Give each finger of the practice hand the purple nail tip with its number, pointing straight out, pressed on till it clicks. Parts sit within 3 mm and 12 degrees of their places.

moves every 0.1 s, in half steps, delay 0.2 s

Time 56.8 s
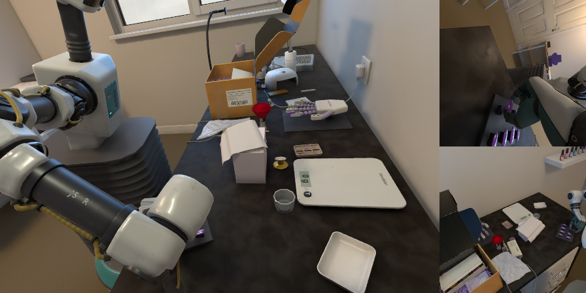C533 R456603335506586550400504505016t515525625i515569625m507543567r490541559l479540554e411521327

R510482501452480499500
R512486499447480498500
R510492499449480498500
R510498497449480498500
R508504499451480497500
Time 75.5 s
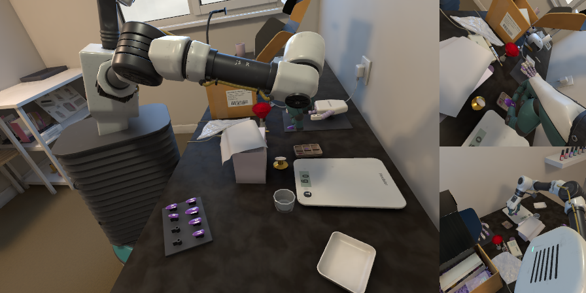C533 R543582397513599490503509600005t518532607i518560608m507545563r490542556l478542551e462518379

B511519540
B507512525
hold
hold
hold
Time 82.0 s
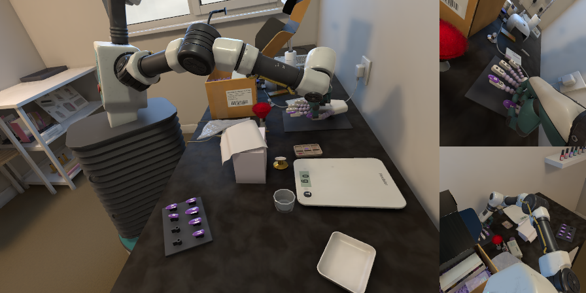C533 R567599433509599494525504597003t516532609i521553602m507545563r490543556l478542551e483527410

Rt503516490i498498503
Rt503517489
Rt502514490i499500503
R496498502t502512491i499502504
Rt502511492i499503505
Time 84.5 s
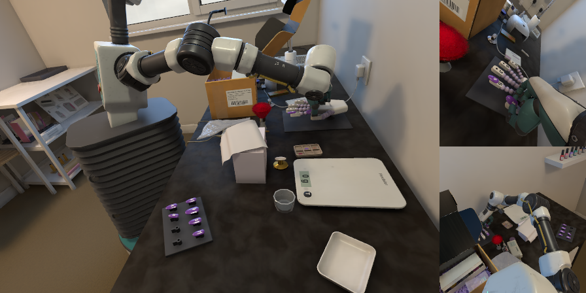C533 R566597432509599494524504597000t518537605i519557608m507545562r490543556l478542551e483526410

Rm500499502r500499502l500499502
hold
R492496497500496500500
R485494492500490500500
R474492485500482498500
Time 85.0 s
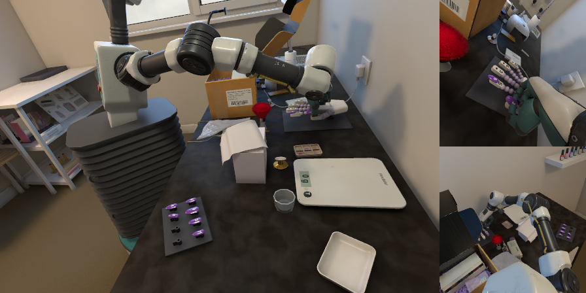C533 R566597432509599494524504597000t518536605i518557608m507544566r490542559l478540553e483526410

R465490476500474496500
R461492470502468496500
R456496467502466498500
R456502467502464498500
R456510469502464496500t499502500m500500501r500500501
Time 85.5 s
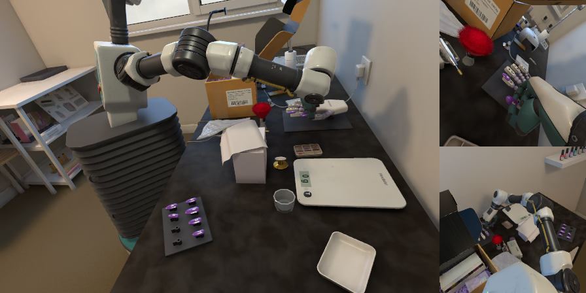C533 R559597426513599497501503600000t518536605i518557608m507544566r490542559l478540553e479529405

R463522474502464496500
R472534479500464496500
R480540486500464498500t500502499
R487540493500468498500
R492536499500476498500
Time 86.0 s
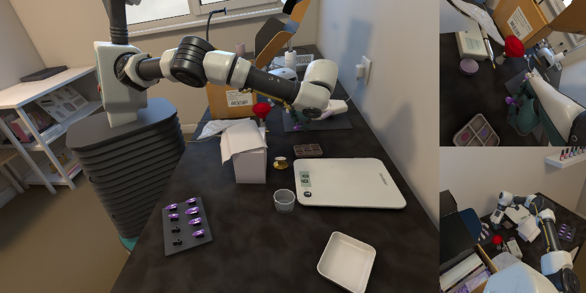C533 R552603420516599502473503596000t517536606i518557608m507544566r490542560l478540554e479532403

R494528501500488498500
R494518501
R494508501
R494502501
hold
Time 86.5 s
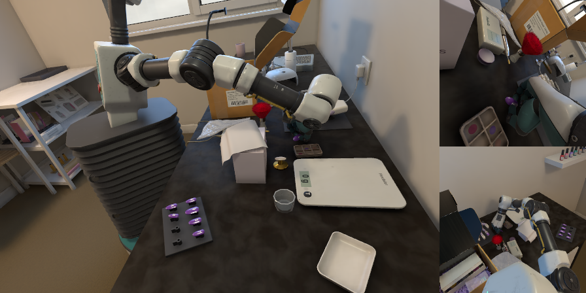C533 R551611419517599504459503591000t517536606i518557608m507544566r490542560l478540554e483536408

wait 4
Rt500501499
Rt500501500i500499500
Rt500498500i500502500
Rt500495501i499505500
Rt500490501i499512500m500500502r500499502l500500501
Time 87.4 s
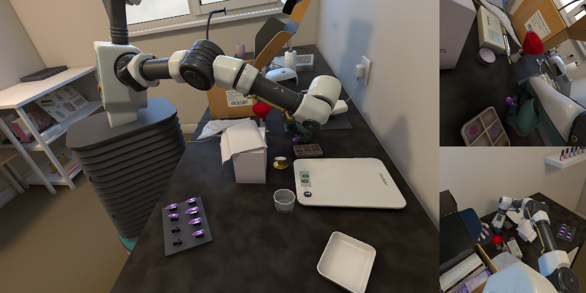C533 R551611419517599504460503591000t517536606i518557608m507544566r490542560l478540554e483536408

Ri498513500m500500505r500498503l501499503
Ri499511500m500500506r500499505l501498503
Rt500498499i499507500l501498503
Rt500500499m499500503r500500502l500500502
Ri500501500r500500502l500500502
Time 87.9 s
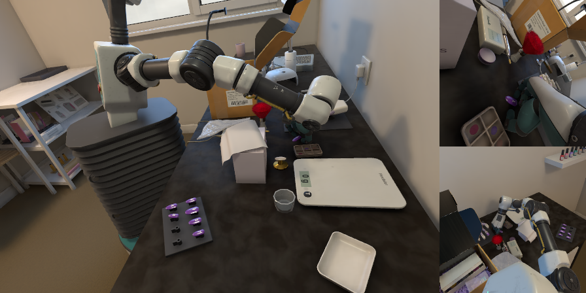C533 R551611419517599504460503591017t517526607i517571607m507544572r490540564l479538557e483536408

R494494505
Ri500498501l500500501
Ri500497501l500501501
R494496503i500496500
hold
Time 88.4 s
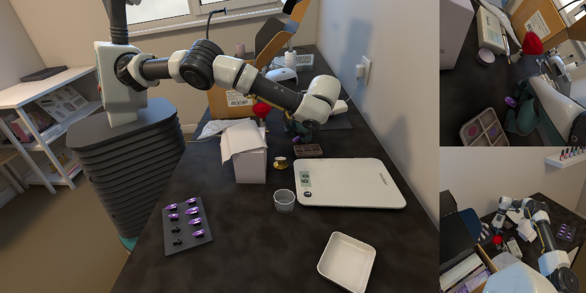C533 R551611419517599504460503591017t517526606i517571608m506544574r490540566l479539559e483535408

Ri500498500
hold
hold
hold
hold
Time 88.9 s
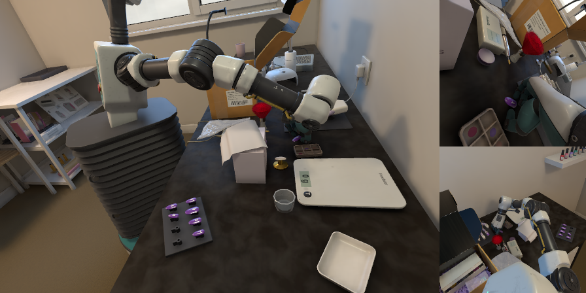C533 R551611420517599504460503591015t517526606i517568608m506544574r490540566l478539560e483535407

hold
hold
R492494503503496492500t500502500i500497500
R490492503504494485500t500501499i500498499r500500499
R490490503506494483500t501503499i501496499m500500497r500500497l500500497
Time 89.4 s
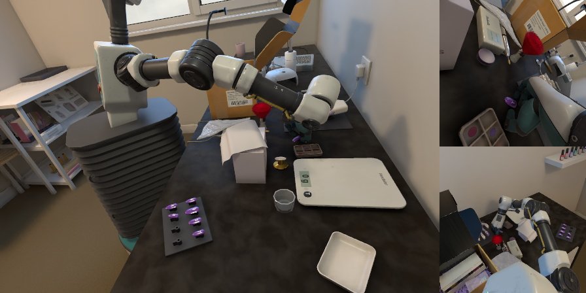C533 R551611420518598505459503591014t517526606i517568608m506544574r490540566l478539560e482535407

R492492501504494485500t501503499i501496499l501500497
R492494503503496492500m501500497r500500497
Rt500499501i500500501m500500503r500500502l500500502
Rt499499501i499502501m500500502r500500502l500500502
Rm500500503
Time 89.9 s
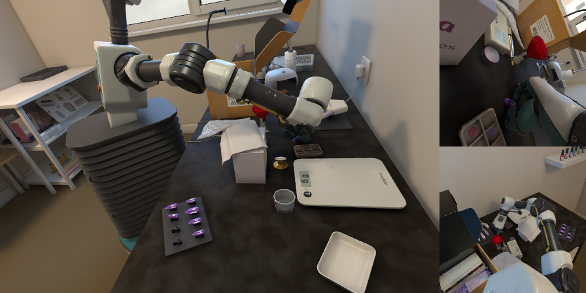C533 R550611420527596509456504589009t518530605i518563607m506543571r490540563l479539557e478535402

Rr500500501l500500501
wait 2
R496496500t501505500i501495500
hold
Ri500495500
R496494500t500502500i500495500
Rt500498500i500499500
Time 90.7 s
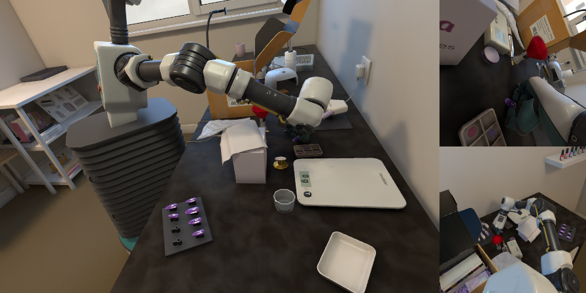C533 R550611420527596509456504590005t518533606i518561608m506543574r490540566l478539559e478535402

Rt500499499i501497498m500500499r500500499l500500499
Rt500501498i501497497m500500497r500500497l501500497
hold
Rt500504499i500496499m500500497r500500497
Rm500500497r500500497l500500498
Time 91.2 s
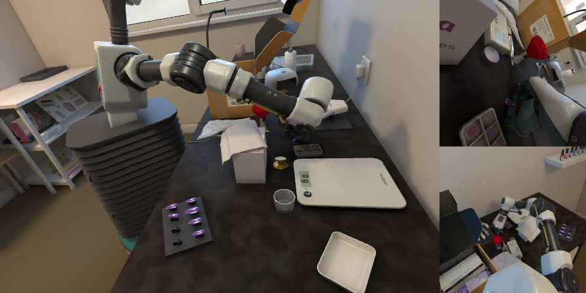C533 R550611420527596509456504590005t518531606i519559607m506543573r490540565l479539558e478535402

Rm500500497l500500498
Rm500500497r500500497l500500498
Rm500500497l500501498
hold
Rm500501498r499501499l500501498
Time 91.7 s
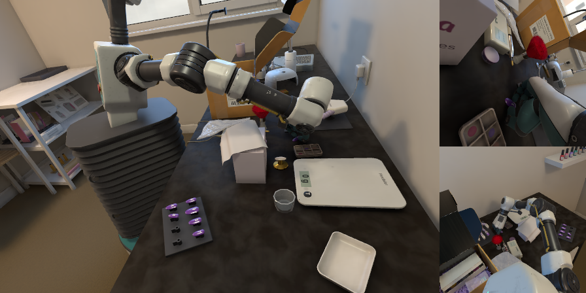C533 R550610420527596509456504590004t518532607i518559608m507543568r491540560l479539554e478535402

Rt500504498i501495497m500501498l500501499
Rt500506497i502493496r500501499l500501499
Rm500501498r500501498l500501499
R496494500t500507496i502492496
R496492500t500507497
Rr500501499l500500499
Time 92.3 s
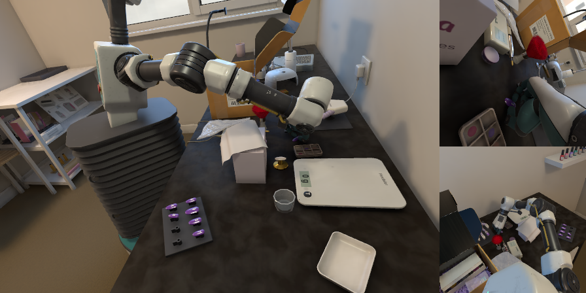C533 R550610420527596509456504590005t518533606i519559608m507545564r490541557l478542552e478535402

hold
hold
R494484501500506502500
R496472502500512504500
R498456504501520508500
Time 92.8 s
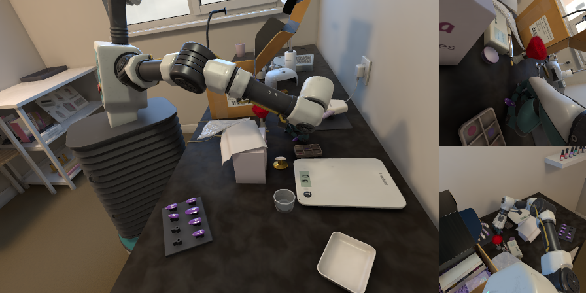C533 R550610420527596509457504590005t518533607i520559608m507545563r490542556l478542551e478535401

R503446508499526510500
R509438513499530512500
R518440518501532512500
R527448525501532512500
R536458532501534512500
